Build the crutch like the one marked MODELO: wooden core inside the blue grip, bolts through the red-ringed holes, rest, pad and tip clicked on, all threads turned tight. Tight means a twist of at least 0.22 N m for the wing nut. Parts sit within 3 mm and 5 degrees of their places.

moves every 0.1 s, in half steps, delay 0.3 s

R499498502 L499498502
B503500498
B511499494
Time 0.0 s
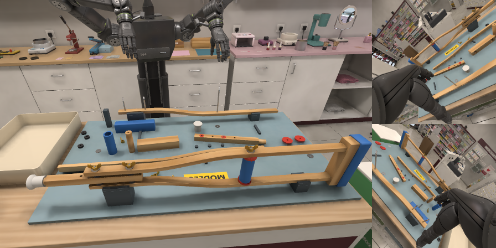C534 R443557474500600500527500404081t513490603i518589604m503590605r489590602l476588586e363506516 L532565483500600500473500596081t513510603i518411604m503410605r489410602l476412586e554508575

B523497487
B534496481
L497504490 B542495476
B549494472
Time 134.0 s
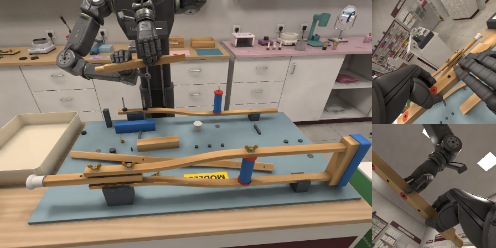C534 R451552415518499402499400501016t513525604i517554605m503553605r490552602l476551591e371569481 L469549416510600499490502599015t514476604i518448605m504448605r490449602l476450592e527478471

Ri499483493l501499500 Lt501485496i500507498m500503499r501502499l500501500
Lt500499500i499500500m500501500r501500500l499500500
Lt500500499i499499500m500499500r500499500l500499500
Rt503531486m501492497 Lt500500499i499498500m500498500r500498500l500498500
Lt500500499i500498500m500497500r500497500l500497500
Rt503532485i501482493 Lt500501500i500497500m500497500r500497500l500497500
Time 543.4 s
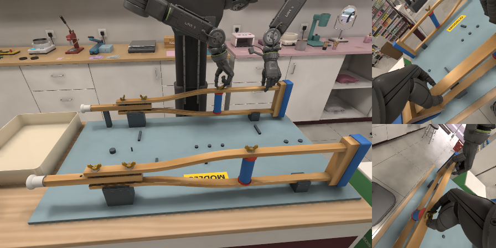C534 R536589458469595500595531498008t511524605i513553606m505537562r492534556l483533550e460508455 L586594462498598521492479598012t512478605i513444606m506463557r492465551l482466546e621484499

R497498497500582500500 Lt501484495i502515495r500500498
R496498499500586500500t505503499 Lt501490497i501509497m500500498r500500498
R496498499498588499500 Lt501493498i501506498m500500498l500500498
R496498499498588499500 Lt501495499i501504499r500499499l500499499
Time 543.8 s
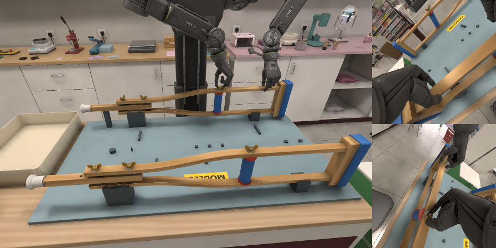C534 R535589458470595508591532474007t513525604i513553605m505537563r492534556l483533550e460507455 L586594462498598521492479597006t513474604i513448605m505463557r492466550l483466545e621484499

R496498499498590499500e513506500 Lt500496499i500504499
R494498498500590500500 Li500503499m500500501r500499501l500500501
R494498500500590500500 Lt500496499m500500503r500500502l500501502
R494498500500576500500i498500499 Lt500497500i500503500r500501503l500501503
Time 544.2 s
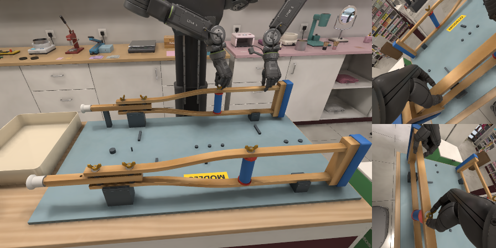C534 R535589458478595522568531433007t512525604i513553606m505537563r492534556l483533550e460508455 L586594462498598521492479598009t513476604i513446605m505463554r492465549l482465544e621484499

R496498501498548499500t509504500 Lt501495499i501504499m500500503
Rt509504500 Lt501494499i501506499m500500501r500500501l500500501
R497498503499508502500t511504500 Lt501496499i501505499r500500499
Rt512504500 Lt500498499i500503499
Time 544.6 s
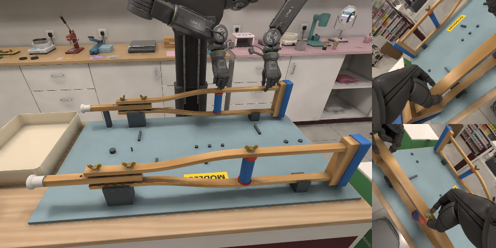C534 R535589458491595530529531410007t509525604i513553605m505537563r492534556l483533550e463510455 L586594462498598521492479597008t512475604i513446605m505463557r492466551l482466546e621484499

Rt513504499 Li500503499r499500500
R496500501t514504499i498500500 Lt500498499m500500501r500500501
Rt515504499e502494501 Lt500498500l500501501
Rt516504499 Lt500495499i501506499
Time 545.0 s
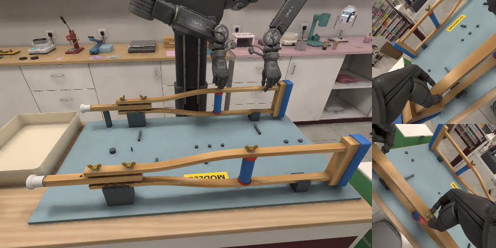C534 R536589458492595530524531408007t508526604i513553605m505537563r492534556l483533550e463510455 L586594462498598521492479597008t513475604i513446605m506463558r492466551l482466547e621484499

Rt516505499 Lt500491498i501509498m500500499r500500499l500500499
Rt516505499i497501501 Lt500492498i501508498m500500497r500499498
R495498502500522500500t517505499 Lt500493499i501507499
R493498502500550500500t518506499e518498502 Lt500495499i501506499m500500499
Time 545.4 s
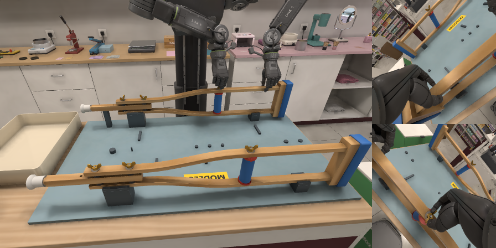C534 R535589458492595530524531408008t509525604i513553605m505537563r492534556l483533550e464509455 L586594462498598521492479598010t513477605i513445606m506463559r492466552l482467547e621484499

R494498504500572500500t516506498e532474505 Li501506499
R494500504499578502500e548460509 Lt501495499i501505499m500500502r500501501
R495500502499560502500t516507498 Lt501496499r500501502l501500501
R495498502499536502500 Li500504499m500500502
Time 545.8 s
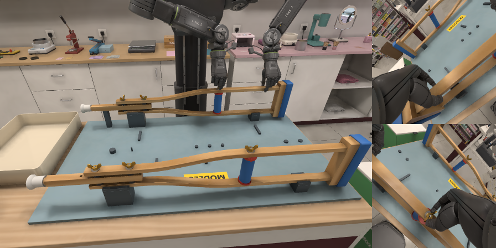C534 R535589458497595531510531406008t512524605i513553606m505537563r492534556l483533550e464509455 L586594462498598521492479598011t512478605i512444606m506463556r492465550l482466546e621484499

Rt518507497i497501499 Lt500496499m500500502r500500502l500500502
Rt519508497
R497500503t520508497 Lm500500502
Lr500500501
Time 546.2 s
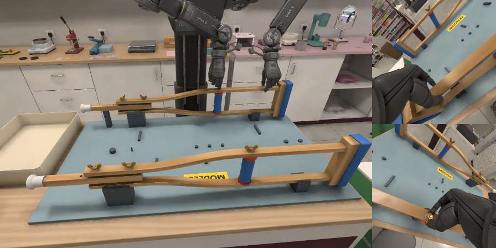C534 R535589458507595530480531407008t509524605i513553606m505537563r492534556l483533550e470504456 L586594462498598521492479598012t513478605i513444606m506463558r492466552l482466547e621484499

R499498504500486500500t521506497i497503499 Li501505499
R501494503500442500500e485486499 Lt500495499
R503490503500396500500t522505497i497503500 Li501506499m500500499
R505482504500366500500i497503500e453500494 Lt500494499r500500499
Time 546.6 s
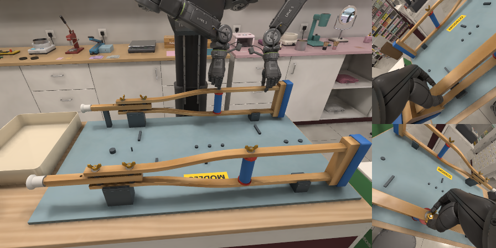C534 R535589458507595530480531407008t509524604i513554605m505537563r492534556l483533550e470504456 L586594462498598521492479598012t513478605i512444606m506463560r492466553l482466548e621484499

R507474505500358500500t504502500i499498501e455500494 Ll501500499
R506472506500356500500t494502500i501498500m500500499r500500499e461494496 Lt501496499
R504478506500354500500t488500501i501497500m500500498r500500498l500500499e475488499
R502484507500354500500t492501500i501497499m500500497r500500497l500500498 Li501505499
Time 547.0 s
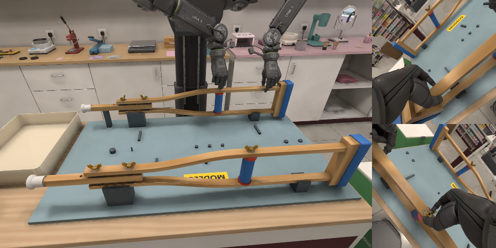C534 R535587458488595529535531412008t525526603i512557605m505537563r492534556l483533550e466503456 L586594462498598521492479597011t512477605i512444606m506463559r492466553l482466548e621484499

R499492508501352498500t496498501i500499500m500500501r500500501l500500501 Ll500500501
R497502509501354498500t498500500i500498499m500500501r500500501l500500501 Lt500496500i500504499r500500501
R497510508501370498500i500498500m500500499r500500499l500500499 Lt501496500m499500501
R497518508501414498500t499499500i499500500m500500501r500500501l500500501
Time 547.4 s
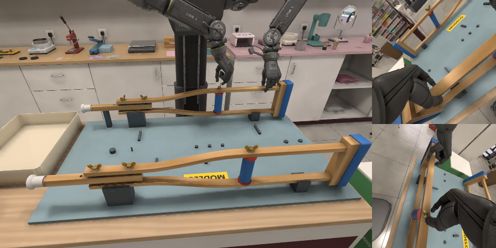C534 R535584458470595510589532469005t514528604i513553605m505537560r492534554l482533548e460501455 L586594462498598521492479597012t512478605i513444606m506463559r492466552l483466547e621484499

R498522506r500500501 Lt501496499
R499522504l500500501
R497518501498510499500e506502500
R498510499498544499500
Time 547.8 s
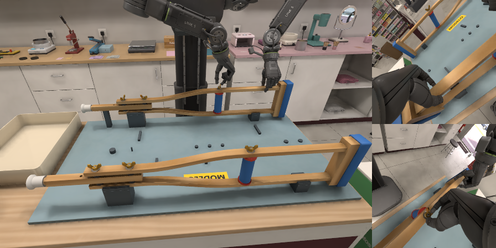C534 R535586459470595490590531532005t513527604i513552605m506537561r492534555l482533549e459508455 L586594462498598521492479597012t512478605i512444606m505463560r492466553l482466548e621484499

R496502499500576500500
R497500497500596500500 Lm500500501r500500501l500501501
R496498499500602500500e492502499
R497498497498604499500
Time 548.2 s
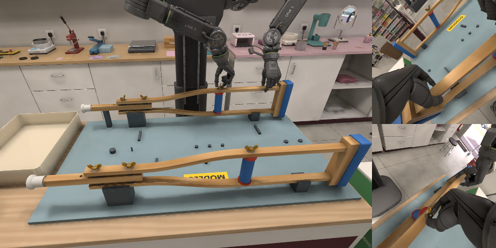C534 R535589459469595493592531522007t512526604i513553605m506537562r492534556l482533550e460509455 L586594462498598521492479597012t512478605i512444606m505463560r492466553l482466548e621484499

R497498497498606499500
R495500496498606499500
R496500499501606498500i500499500e513512500
R494498500501604498500
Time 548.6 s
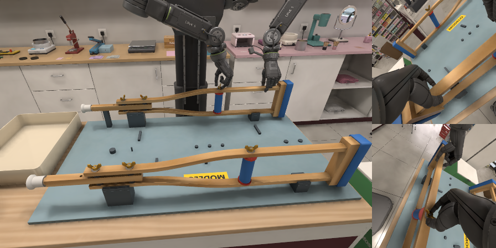C534 R535589458470595511589532466007t512526604i513554605m506537562r492534556l482533550e459508455 L586594462498598521492479597012t512478605i512444606m505464561r492466554l482467549e621484499

R494498500500604500500e523508500
R494498500498604499500e531500503
R493500502498606499500e539488504 Le495500496
R493498502498606499500e550466508
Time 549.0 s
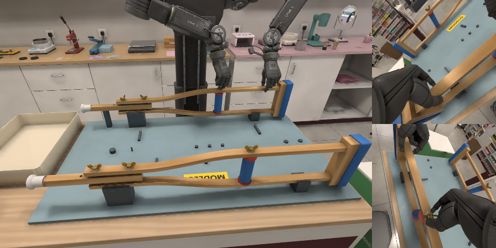C534 R535589458483595526553532421007t512526604i513553605m506537562r492534556l482533550e460510455 L586594462498598521492479597012t512478605i512444606m505464561r492466554l482467549e621484499

R493498502500592500500e548462509
R493498502500560500500t501500500
Rt503501500
Rt505502500i499500500
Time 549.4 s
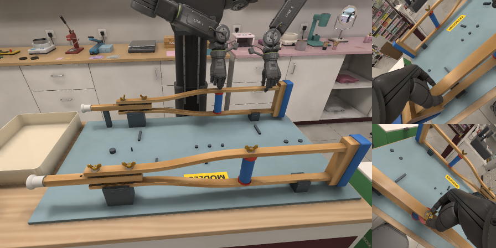C534 R535589458501595531497531405007t511525604i513553605m506537562r492534556l482533550e466508455 L586594462498598521492479597012t512478605i512444606m505464561r492466554l482467549e621484499

Rt507502500
hold
Rt508502500 Lm500500499r500500499l500500499
R497498503499498502500t509501500i498502500 Lt499495499
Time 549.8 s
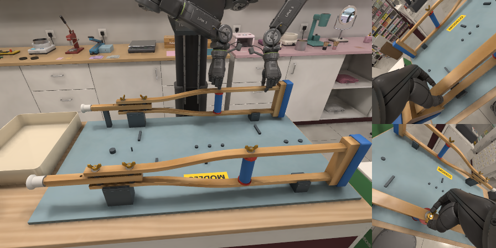C534 R535589458507595530480531407008t508524604i514553605m506537563r492534556l482533550e470505456 L586594462498598521492479597012t513478605i512444606m505464561r492466554l482467549e621484499

R499496502500462500500t510500500i498503500
R501494503500414500500t511500500i498504500e477486498
R503488503500374500500i498503500e460500494
R504480506500358500500t506502500i499500500
R506474506500354500500t499503499i500497499m500500499r500500499 Lt500496499
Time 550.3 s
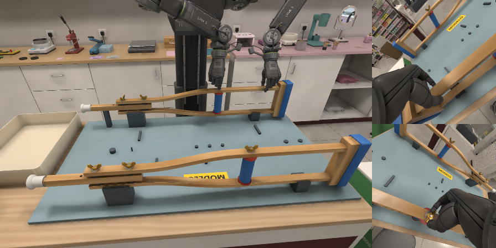C534 R535589458505595530484531406009t509524604i513554605m506537563r492534556l482533550e470504456 L586594462498598521492479597012t513478605i512444606m505464560r492466553l482467548e621484499

R504476508500352500500t496503499i501496499m500500498r500500498l500500499
R502482507500352500500t496502500m500500497l500500498
R502488507501352498500t498497501i500501501m500500501r500500501l500500501 Lt500495499i501505499
R499496508501352498500t499500500i500500501m500500501r500500501l501500500 Lt500493499i501507499
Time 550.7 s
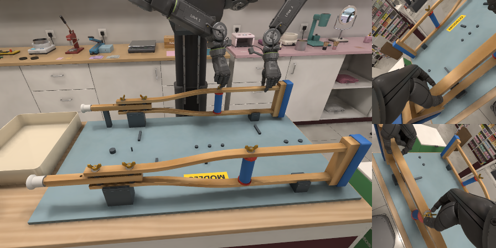C534 R535586458482595526554532422008t517525604i513555605m506537562r492534556l482533550e463503455 L586594462498598521492479597012t512478605i512444606m505464560r492466553l482467548e621484499

R499504508501354498500t499499500i499502500m500500502l500500501 Li501508498m500500499r500500499l500499499
R497512508501390498500i500499500e507542498 Li501507498m500500498r500500498
R496520505501438498500e509532499 Lt500494499i501506499
R497522503e506518500 Lt500495499i501505499
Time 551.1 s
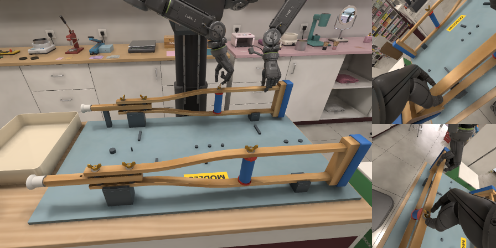C534 R535584459468595503594532490007t513525604i513554605m506537562r492534555l482533550e459503455 L586594462498598521492479597011t512478605i513444606m505464560r492466553l482467548e621484499

R497520503 Li500504499
R497514501500526500500 Lt500496499m500500501r500500501
R498506499500562500500 Ll501500501
R497502497500590500500 Lm500500502
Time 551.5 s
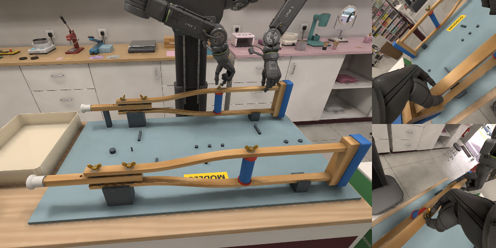C534 R535587459471595489588531536007t513525604i513553605m506537562r492534555l482533550e460509455 L586594462498598521492479597011t512478605i513444606m505464558r492466552l482466547e621484499

R499498497498602499500e494494500 Li501504499r500500501
R497498497498604499500
R497498497498606499500 Lt500494499i501506499
R495498496500606500500 Lt500491498i501509498m500500499r499500499l500500499
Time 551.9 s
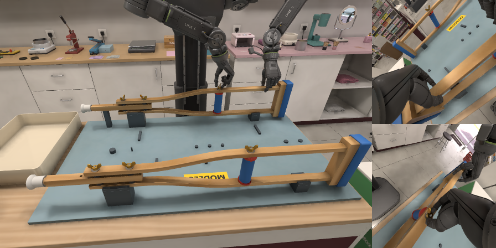C534 R535589459469595497594531510007t513525604i513553605m506537562r492534555l482533550e460508455 L586594462498598521492479597012t512478605i512444606m505464559r492466553l482466548e621484499

R496500499500606500500 Lt501488497i502512497m500500497r499500498l500500498
R496500499500606500500 Lt500490497i501511497
R496498501498606499500e519512501 Lt500492498i501508498m500500497r500500498l500500498
R494498500498606499500e523504502 Lt500493499i501507499r500499498
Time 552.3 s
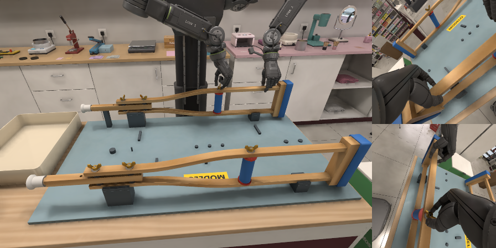C534 R535589458472595515583532454007t513525604i513553605m506537562r492534555l482533550e459508455 L586594462498598521492479597011t512477605i513444606m505464560r492466553l482466548e620484499

R492498499498606499500e531496503 Lt500494499m500499499
R493500502500606500500e547478506 Lr500499500
R493498502500604500500e554464509 Lt500495499i500505499m500500501r500500501l500500501
R495498502500578500500e542462509 Lm500500502
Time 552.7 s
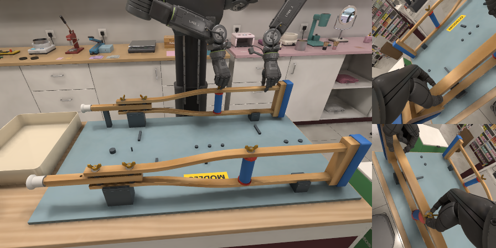C534 R535589458486595528541531414007t513525604i513553605m506537562r492534555l482533550e462510455 L586594462498598521492479597011t512478605i513444606m505464556r491466550l482466546e621484499

R495498502498544499500 Lt500496499i500504499r500500502
Rt504501501i499500500 Lm500500502l501500501
Rt506502501 Lm500500502r500500502l501500501
Rt507502501 Lm500500502l501500502
